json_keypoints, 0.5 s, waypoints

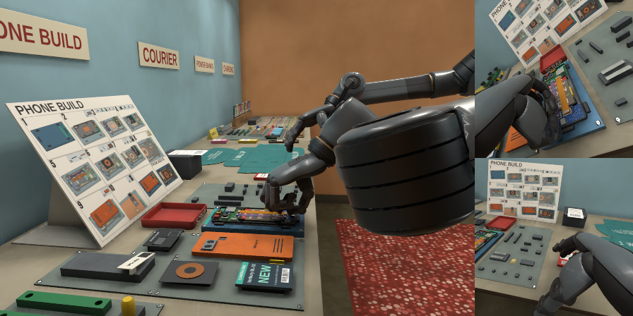R 456 -326 910, 4 52 -85, 100 -8 0, 96, tips 17 -13 122, 29 106 123, 6 107 125, -18 107 121. L 485 -2 826, 8 0 -100, -97 -23 -7, 0, tips 17 -35 107, 25 -57 109, 6 -44 75, -13 -40 66. Base. Camera 404 633 1083, 26 -94 -21, -97 -26 -3
{"right": {"points": [450.4, -389.2, 1011.8, 397.8, -321.7, 909.6, 513.4, -330.9, 909.8], "thumb": [16.9, -12.7, 121.9], "index": [29.1, 106.0, 123.5], "middle": [5.6, 107.0, 124.6], "ring": [-18.0, 106.8, 121.1]}, "left": {"points": [475.6, -2.3, 945.6, 475.0, -4.1, 825.2, 494.4, 0.6, 826.7], "thumb": [17.4, -35.2, 107.4], "index": [24.9, -57.2, 108.6], "middle": [5.6, -43.9, 75.1], "ring": [-13.1, -40.2, 66.4]}, "base": [0.0, 0.0, 0.000]}

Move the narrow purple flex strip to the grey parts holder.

{"right": {"points": [449.7, -388.2, 1012.5, 397.6, -322.2, 909.1, 513.2, -331.5, 909.9], "thumb": [16.8, -12.7, 121.9], "index": [29.1, 105.9, 123.5]}, "left": {"points": [475.7, -2.4, 937.9, 475.0, -4.3, 817.5, 494.4, 0.4, 819.0], "thumb": [17.3, -38.5, 107.1], "index": [24.9, -54.3, 108.6], "middle": [5.6, -44.0, 75.2], "ring": [-13.1, -40.2, 66.1]}, "base": [0.0, 0.0, -0.001]}
